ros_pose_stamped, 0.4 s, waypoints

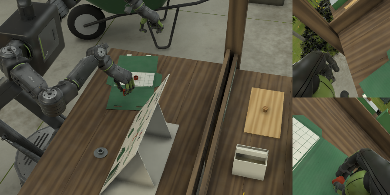R 474 -76 61, -1 -1 -100, 98 17 -1, 10, tips 15 34 124, 20 59 125, 4 60 125, -12 55 122, -27 56 109. L 506 267 143, 0 0 -100, -100 -8 0, 27, tips 17 -18 107, 16 -76 108, 6 -44 74, -10 -40 66, -22 -39 59. Base. Camera 1008 -1416 1248, -23 72 -65, 96 28 -4
right_pose: {position: {x: 0.4737, y: -0.0762, z: 0.0607}, orientation: {x: -0.642, y: -0.766, z: 0.006, w: 0.004}}
right_gripper: {position: 0.0101}
right_thumb: {thumb_x: 0.0154, thumb_y: 0.0344, thumb_z: 0.1237}
right_index: {index_x: 0.0204, index_y: 0.0585, index_z: 0.1247}
right_middle: {middle_x: 0.0038, middle_y: 0.0604, middle_z: 0.1253}
right_ring: {ring_x: -0.0124, ring_y: 0.0546, ring_z: 0.1219}
right_little: {little_x: -0.0272, little_y: 0.0562, little_z: 0.1093}
left_pose: {position: {x: 0.5057, y: 0.2672, z: 0.1428}, orientation: {x: -0.735, y: 0.678, z: 0.001, w: 0.000}}
left_gripper: {position: 0.0275}
left_thumb: {thumb_x: 0.0167, thumb_y: -0.0176, thumb_z: 0.1066}
left_index: {index_x: 0.0162, index_y: -0.0764, index_z: 0.1075}
left_middle: {middle_x: 0.0061, middle_y: -0.0437, middle_z: 0.0744}
left_ring: {ring_x: -0.0098, ring_y: -0.0401, ring_z: 0.0662}
left_little: {little_x: -0.0217, little_y: -0.0388, little_z: 0.0595}
base: {forward: 0.0000, left: 0.0000, turn_left: 0.000}

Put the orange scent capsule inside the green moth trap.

right_pose: {position: {x: 0.4727, y: 0.0179, z: 0.0582}, orientation: {x: -0.639, y: -0.769, z: 0.003, w: 0.004}}
right_gripper: {position: 0.0000}
right_thumb: {thumb_x: 0.0154, thumb_y: 0.0420, thumb_z: 0.1217}
right_index: {index_x: 0.0210, index_y: 0.0534, index_z: 0.1234}
right_middle: {middle_x: 0.0041, middle_y: 0.0575, middle_z: 0.1239}
right_ring: {ring_x: -0.0124, ring_y: 0.0553, ring_z: 0.1218}
right_little: {little_x: -0.0271, little_y: 0.0562, little_z: 0.1093}
left_pose: {position: {x: 0.5058, y: 0.2675, z: 0.1426}, orientation: {x: -0.735, y: 0.678, z: 0.001, w: 0.001}}
left_gripper: {position: 0.0270}
left_thumb: {thumb_x: 0.0168, thumb_y: -0.0176, thumb_z: 0.1065}
left_index: {index_x: 0.0163, index_y: -0.0759, index_z: 0.1075}
left_middle: {middle_x: 0.0061, middle_y: -0.0437, middle_z: 0.0745}
left_ring: {ring_x: -0.0099, ring_y: -0.0401, ring_z: 0.0656}
left_little: {little_x: -0.0215, little_y: -0.0388, little_z: 0.0595}
base: {forward: -0.0001, left: -0.0001, turn_left: 0.000}
